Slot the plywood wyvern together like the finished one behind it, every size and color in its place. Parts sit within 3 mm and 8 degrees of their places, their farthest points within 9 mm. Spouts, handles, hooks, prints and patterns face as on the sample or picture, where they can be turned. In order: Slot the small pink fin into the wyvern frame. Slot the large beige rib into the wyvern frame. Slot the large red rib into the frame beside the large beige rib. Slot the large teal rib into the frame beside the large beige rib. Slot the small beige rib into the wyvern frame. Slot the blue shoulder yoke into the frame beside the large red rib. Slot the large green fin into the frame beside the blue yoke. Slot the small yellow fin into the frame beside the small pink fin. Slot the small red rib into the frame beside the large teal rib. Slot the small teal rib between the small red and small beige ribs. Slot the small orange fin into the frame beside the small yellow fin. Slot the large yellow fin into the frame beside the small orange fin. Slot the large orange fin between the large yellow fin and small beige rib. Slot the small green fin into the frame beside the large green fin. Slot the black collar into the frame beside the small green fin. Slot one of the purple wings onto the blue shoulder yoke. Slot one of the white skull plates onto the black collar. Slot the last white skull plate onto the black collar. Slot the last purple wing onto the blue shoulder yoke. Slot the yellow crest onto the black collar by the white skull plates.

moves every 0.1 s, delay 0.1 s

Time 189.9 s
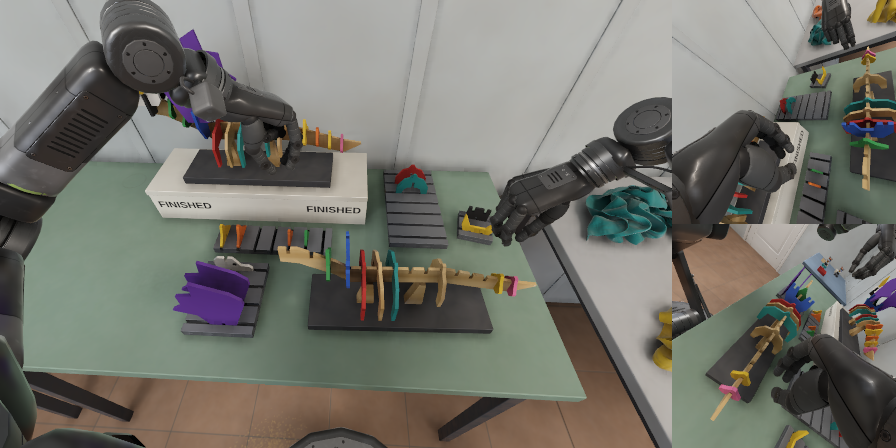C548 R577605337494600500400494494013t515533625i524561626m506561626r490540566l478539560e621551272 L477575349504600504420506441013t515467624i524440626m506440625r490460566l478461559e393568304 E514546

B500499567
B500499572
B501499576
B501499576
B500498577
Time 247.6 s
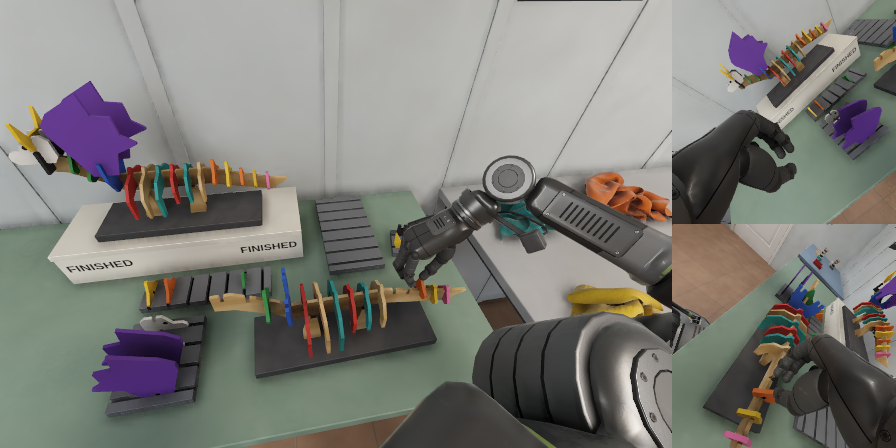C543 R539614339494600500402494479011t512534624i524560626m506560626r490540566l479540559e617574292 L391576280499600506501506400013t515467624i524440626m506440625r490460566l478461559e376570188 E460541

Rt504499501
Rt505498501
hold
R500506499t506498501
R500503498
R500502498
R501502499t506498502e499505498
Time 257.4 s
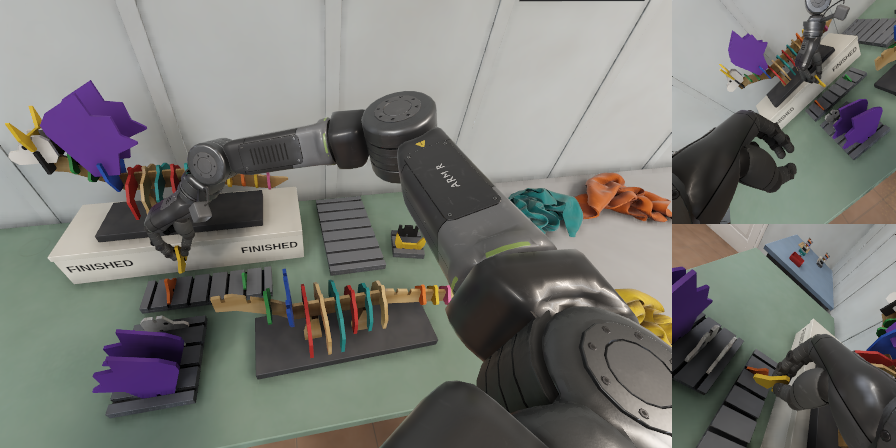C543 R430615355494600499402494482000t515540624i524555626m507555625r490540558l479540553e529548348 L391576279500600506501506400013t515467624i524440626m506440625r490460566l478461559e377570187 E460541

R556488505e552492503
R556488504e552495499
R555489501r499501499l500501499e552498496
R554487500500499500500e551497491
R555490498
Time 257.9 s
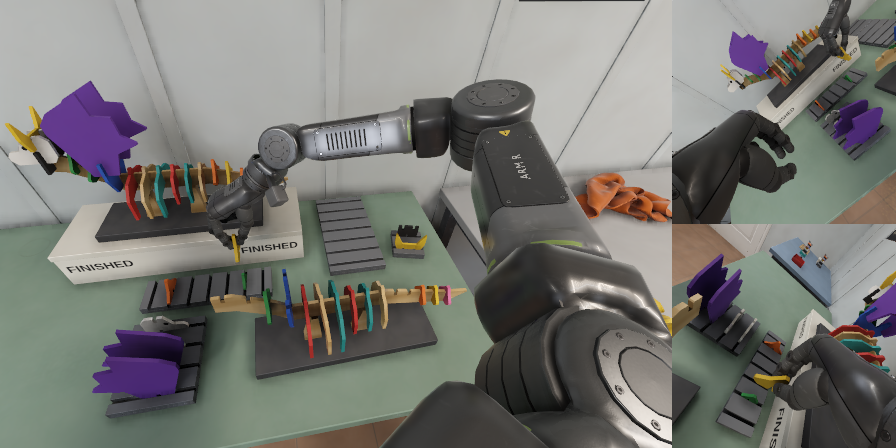C543 R458610357494600499402494481000t515539624i524555626m507555625r490542556l478541551e558546348 L391577280500600506501506400013t515467624i524440626m506440625r490460566l478461559e377570187 E460541

R555488497
R555488494
R554488492
R553488489
R554488488500499499500
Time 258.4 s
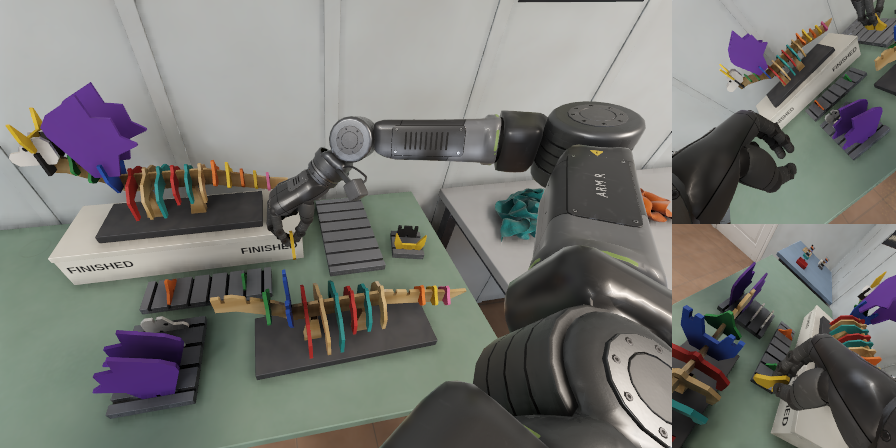C543 R486605353493600499402493481000t515540624i524555626m507555625r490542556l478542551e585550337 L391577280500600506501506400013t515467624i524440626m506440625r490460566l478461559e376570187 E460541

R553488486
R552489485
R552488484e538520459
R552489483e533524458
R551490482e530526456
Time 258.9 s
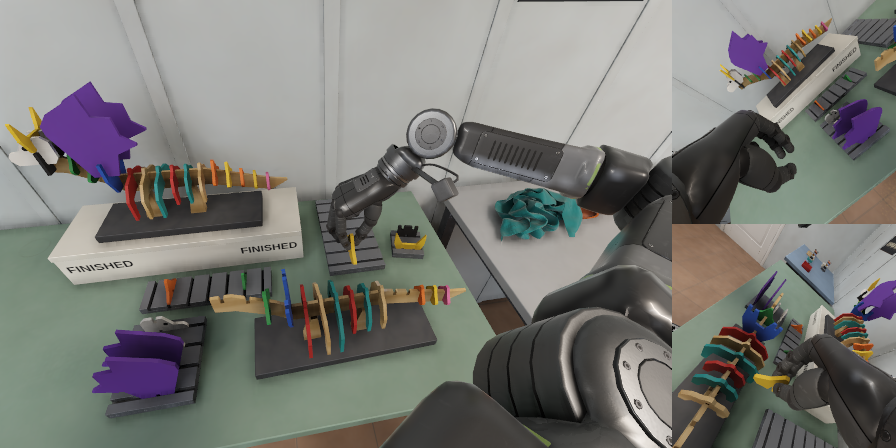C543 R514598346494600500402494480000t515540624i524555626m507555625r490542556l478542551e607559316 L391577280500600506501506400013t515467624i524440626m506440625r490460566l478461559e376570188 E460541

R550493481e524523456
R545501482e519520458
R537510485e514518462
R525521490499499499500
R514527495
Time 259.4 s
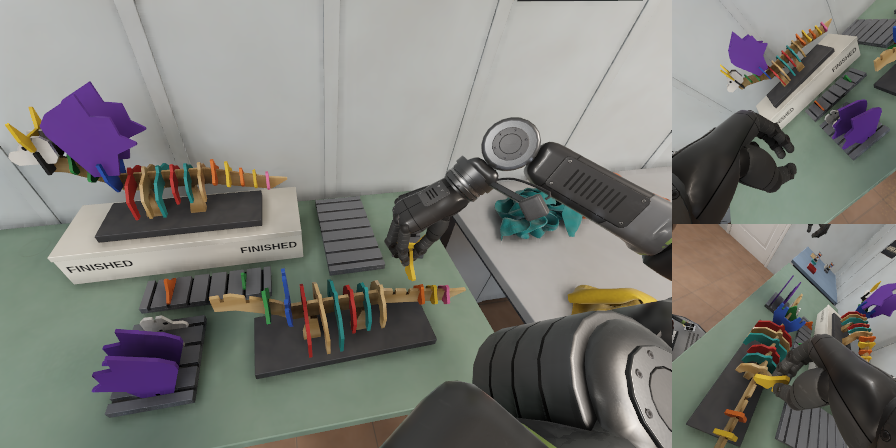C543 R535602338493600499402493480000t515540624i524555626m507555625r490542556l478542551e616570296 L391576280500600506501506400013t515467624i524440626m506440625r490460566l478461559e376570188 E460541

R506526499
R501520500
R499511500
hold
hold
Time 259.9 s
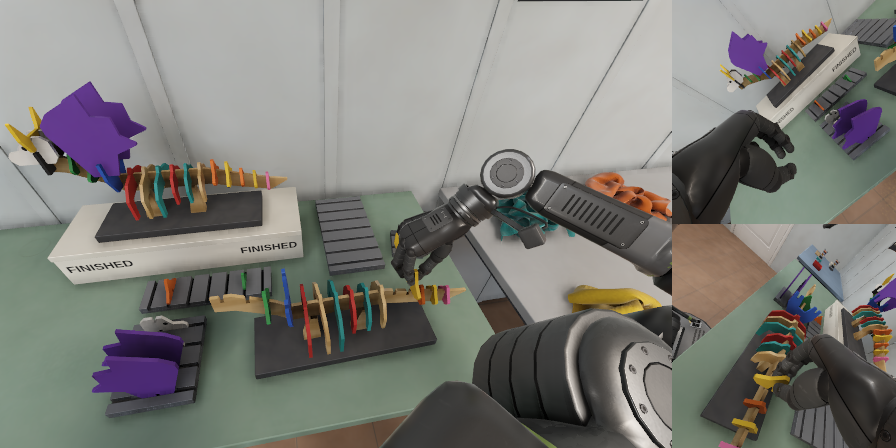C543 R537611337494600499402494480000t515540624i524555626m507555625r490542556l478542551e618570293 L391577280499600506501506400013t515467624i524440626m506440625r490460566l478461559e376570188 E460541

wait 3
R497500501
hold
R497499500
hold
hold
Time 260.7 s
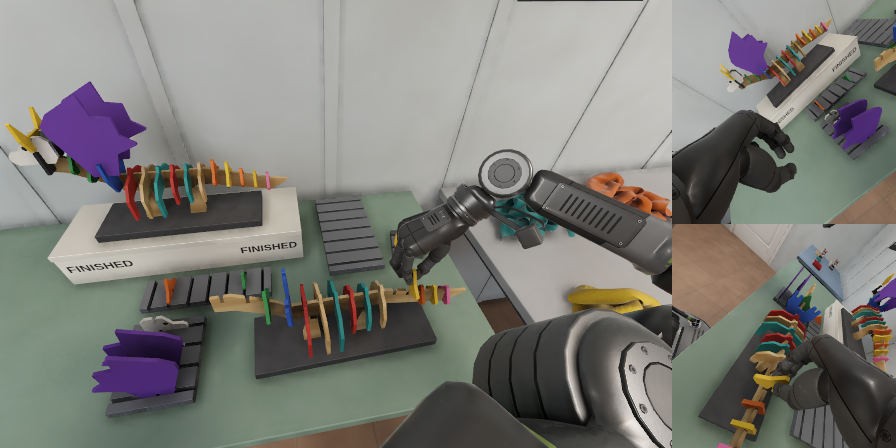C543 R536611337494600499402494480000t515540624i524555626m507555625r490542556l478542551e617569294 L391577280499600506501506400013t515467624i524440626m506440625r490460566l478461559e376570188 E460541

R500500500
R499502500499501501500
R499503500498502502500
R499504500498502502500
R499505500
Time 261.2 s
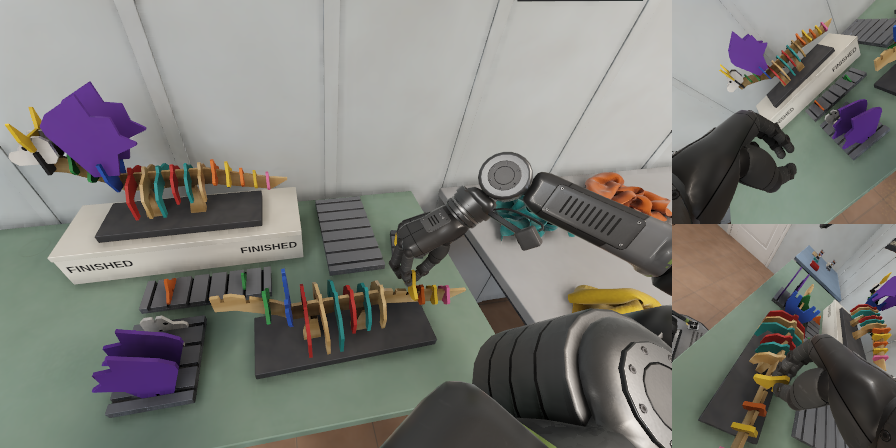C543 R536612337492600497402492482000t515540624i524555626m507555625r490542556l478542551e618570293 L391577280500600506501506400013t515467624i524440626m506440625r490460566l478461559e376570188 E460541

R499505500
R499505500e500503499
R499505500e500504499
R500507500
R500507500
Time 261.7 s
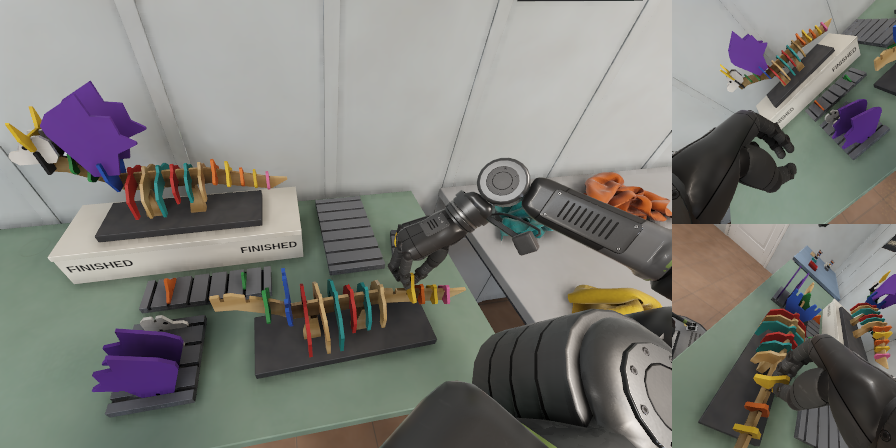C543 R536614337492600497402491482000t515539624i524554626m507555625r490542556l478542551e618570293 L391576280500600506501506400013t515467624i524440626m506440625r490460566l478461559e376570188 E460541

R500507500t504524490r500501499
R500507500
R500507500
R499507500
R499507500
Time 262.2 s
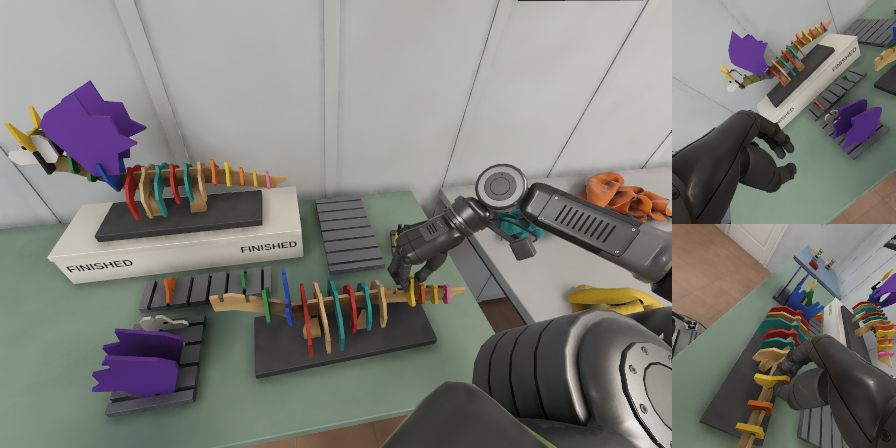C543 R536617337492600497402491482000t515539624i524554626m507555625r490543556l478542551e618570293 L391576280500600506501506400013t515467624i524440626m506440625r490460566l478461559e376570188 E460541

R500507500
R500507500
R499504500
hold
hold
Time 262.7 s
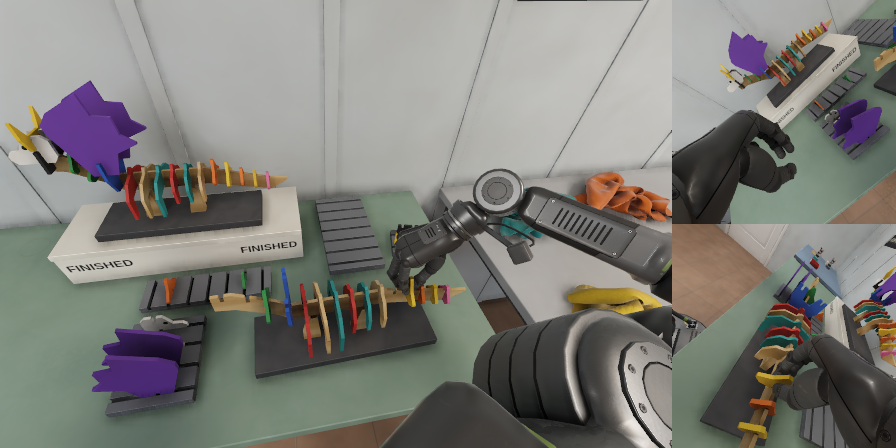C543 R536618337492600497402491482000t516539624i524554626m507554625r490543556l478542551e618570293 L391576280499600506501506400013t515467624i524440626m506440625r490460566l478461559e376570188 E460541

hold
R499501500t501513496i499494498m499494498
R499499500t500501500i500499500m500499500
Rt500499500i500501500m500501500
R499499500t500499500i500502500m500502500
R500498500t500499499i500502499m500502499
R500496500t500498500i500503500m500503500
R499492500t500496500i500505500m500505500r500500503l500499503
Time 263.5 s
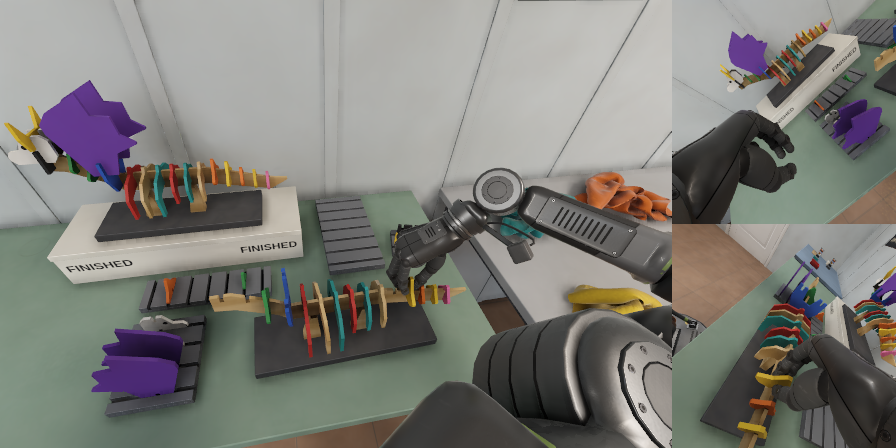C543 R536618337492600497402491482006t515536625i524557625m507557625r490543556l478542551e618570292 L391576280500600506501506400013t515467624i524440626m506440625r490460566l478461559e376570188 E460541

R499487499501499499500t500497500i500504500m499504500r500499503
R499483499i500502500m499502500r500498507l501498506
R499480499501499499500r500499504
R497482499l500500503e498500504
R494486499501499499500r500500502l500500502e498502505
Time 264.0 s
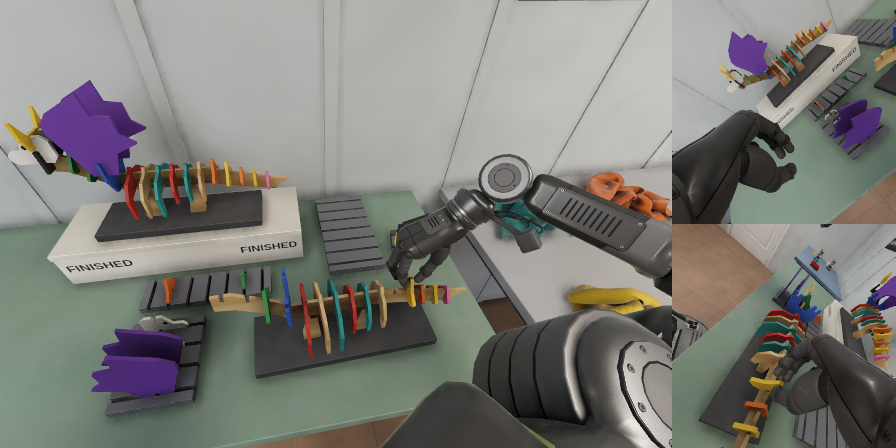C543 R536610337493600498402493481012t515533625i524561626m506561625r490541562l479539557e618569293 L391576280499600506501506400013t515467624i524440626m506440625r490460566l478461559e376570188 E460541

R492492499r500500502l500500502
R491497499l501499502
R493501499r500500502
R497504499
R501506500r500500502
